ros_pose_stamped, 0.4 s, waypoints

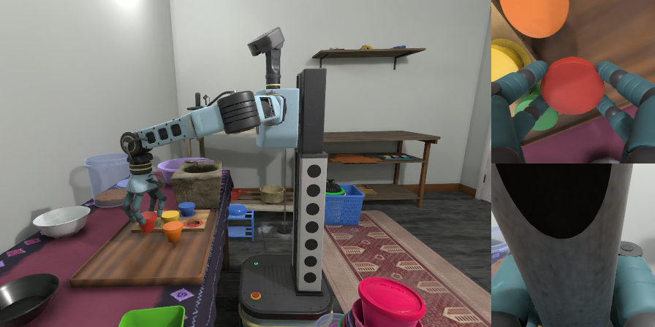R 523 -323 1078, 95 31 -5, 31 -95 0, 0, tips 19 12 115, 19 -17 84, -19 -20 80, -19 10 103. L 455 437 793, 0 0 -100, 45 89 0, 41, tips 19 28 130, 19 -30 131, -19 -31 131, -19 30 131. Base. Camera 118 1118 1106, 5 -97 -22, -100 -5 -2
right_pose: {position: {x: 0.5230, y: -0.3227, z: 1.0775}, orientation: {x: -0.715, y: -0.114, z: -0.682, w: 0.107}}
right_gripper: {position: 0.0000}
right_thumb: {thumb_x: 0.0186, thumb_y: 0.0125, thumb_z: 0.1145}
right_index: {index_x: 0.0186, index_y: -0.0169, index_z: 0.0838}
right_middle: {middle_x: -0.0186, middle_y: -0.0203, middle_z: 0.0803}
right_ring: {ring_x: -0.0186, ring_y: 0.0104, ring_z: 0.1029}
left_pose: {position: {x: 0.4546, y: 0.4374, z: 0.7930}, orientation: {x: 0.233, y: 0.973, z: 0.000, w: 0.000}}
left_gripper: {position: 0.0414}
left_thumb: {thumb_x: 0.0188, thumb_y: 0.0278, thumb_z: 0.1304}
left_index: {index_x: 0.0186, index_y: -0.0297, index_z: 0.1309}
left_middle: {middle_x: -0.0186, middle_y: -0.0306, middle_z: 0.1310}
left_ring: {ring_x: -0.0186, ring_y: 0.0299, ring_z: 0.1310}
base: {forward: 0.0000, left: 0.0000, turn_left: 0.000}

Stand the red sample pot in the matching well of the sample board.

right_pose: {position: {x: 0.5227, y: -0.3214, z: 1.0796}, orientation: {x: -0.724, y: -0.116, z: -0.672, w: 0.105}}
right_thumb: {thumb_x: 0.0186, thumb_y: 0.0247, thumb_z: 0.1042}
right_index: {index_x: 0.0186, index_y: -0.0210, index_z: 0.0847}
right_middle: {middle_x: -0.0186, middle_y: -0.0233, middle_z: 0.0843}
right_ring: {ring_x: -0.0186, ring_y: 0.0183, ring_z: 0.0915}
left_pose: {position: {x: 0.3920, y: 0.3947, z: 0.8307}, orientation: {x: 0.233, y: 0.973, z: -0.001, w: 0.000}}
left_gripper: {position: 0.0267}
left_thumb: {thumb_x: 0.0185, thumb_y: 0.0172, thumb_z: 0.1278}
left_index: {index_x: 0.0186, index_y: -0.0127, index_z: 0.1266}
left_middle: {middle_x: -0.0186, middle_y: -0.0128, middle_z: 0.1266}
left_ring: {ring_x: -0.0186, ring_y: 0.0123, ring_z: 0.1267}
base: {forward: 0.0001, left: 0.0000, turn_left: 0.000}
